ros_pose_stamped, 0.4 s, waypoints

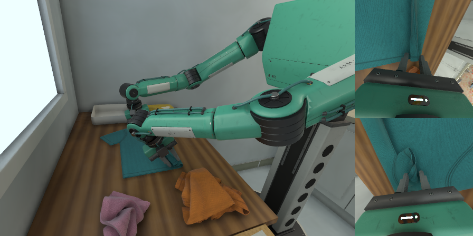R 623 -312 811, -30 -1 -96, 96 1 -30, 30. L 553 -46 810, -57 -1 -82, -82 -1 57, 30. Base. Camera 739 446 1227, -33 -85 -41, -94 33 8
right_pose: {position: {x: 0.6234, y: -0.3118, z: 0.8107}, orientation: {x: -0.696, y: -0.703, z: 0.109, w: 0.103}}
right_gripper: {position: 0.0298}
left_pose: {position: {x: 0.5527, y: -0.0464, z: 0.8097}, orientation: {x: 0.678, y: -0.672, z: -0.207, w: 0.214}}
left_gripper: {position: 0.0297}
base: {forward: 0.0000, left: 0.0000, turn_left: 0.000}

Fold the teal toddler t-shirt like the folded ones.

right_pose: {position: {x: 0.6871, y: -0.3096, z: 0.8560}, orientation: {x: -0.703, y: -0.710, z: 0.026, w: 0.022}}
right_gripper: {position: 0.0348}
left_pose: {position: {x: 0.6282, y: -0.0450, z: 0.8603}, orientation: {x: 0.707, y: -0.703, z: -0.052, w: 0.053}}
left_gripper: {position: 0.0347}
base: {forward: 0.0000, left: -0.0002, turn_left: 0.000}
